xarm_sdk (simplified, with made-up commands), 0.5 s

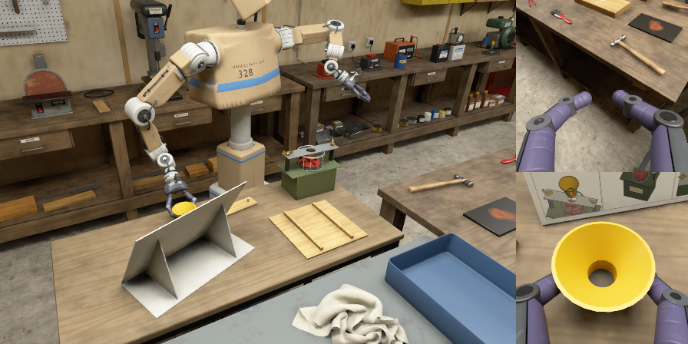R 196 -515 33, 77 -27 -57, -32 -95 1, 47, tips 0 -31 146, 0 32 146. L 422 449 318, 76 31 -57, 38 -93 -1, 23, tips 0 20 146, 0 -19 146. Base. Camera 1235 -1243 924, -58 65 -49, 74 67 1
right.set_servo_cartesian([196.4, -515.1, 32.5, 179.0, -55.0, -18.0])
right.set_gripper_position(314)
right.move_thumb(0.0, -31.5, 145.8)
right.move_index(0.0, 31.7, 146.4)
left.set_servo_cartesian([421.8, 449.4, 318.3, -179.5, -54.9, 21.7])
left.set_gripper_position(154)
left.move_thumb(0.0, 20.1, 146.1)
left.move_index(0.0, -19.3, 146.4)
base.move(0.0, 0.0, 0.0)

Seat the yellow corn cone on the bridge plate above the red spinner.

right.set_servo_cartesian([197.5, -513.3, 44.1, 178.9, -54.9, -16.7])
right.set_gripper_position(206)
right.move_thumb(0.0, -13.8, 141.6)
right.move_index(0.0, 5.7, 138.4)
left.set_servo_cartesian([422.0, 449.3, 318.3, -179.6, -54.9, 21.8])
left.set_gripper_position(157)
left.move_thumb(0.0, 20.4, 146.7)
left.move_index(0.0, -20.0, 147.1)
